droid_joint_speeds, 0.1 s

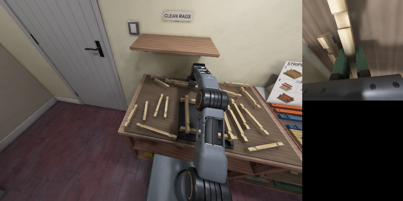R joints 0 54 50 -3 61 -80, 720 -11 862, 26 -5 -96, -95 15 -27, 15. Torso joints 372. Base. Camera 18 182 1398, 66 13 -74, 20 -98 0

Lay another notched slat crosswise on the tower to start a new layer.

[0.19, -0.39, 0.71, 0.12, 0.15, -0.53, 1.00, 0.000, 0.000, 0.000, 0.00]
